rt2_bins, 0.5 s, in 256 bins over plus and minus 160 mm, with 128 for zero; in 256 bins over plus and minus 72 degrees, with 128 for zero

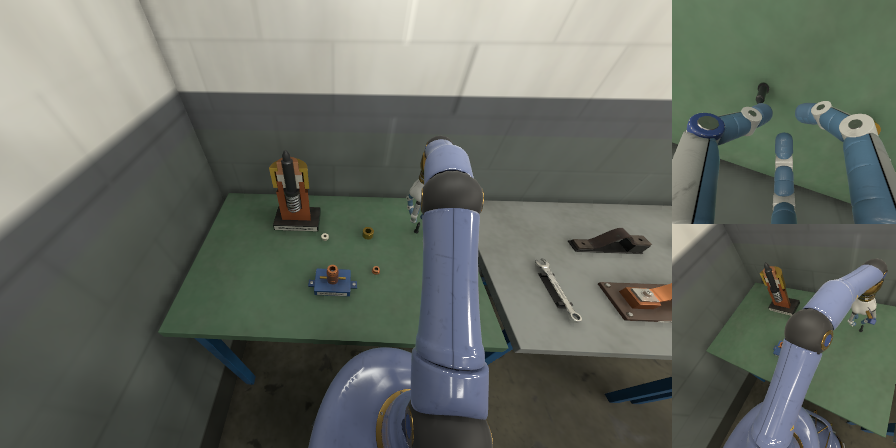R 649 -95 105, 0 1 -100, 0 100 1, 25, tips 0 -21 147, 18 10 147, -18 10 146. Base. Camera 20 154 724, 68 3 -73, 4 -100 0

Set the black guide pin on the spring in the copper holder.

0 137 116 116 127 129 128 209 128 128 128 128 128 128 128 128 128 128 128 128
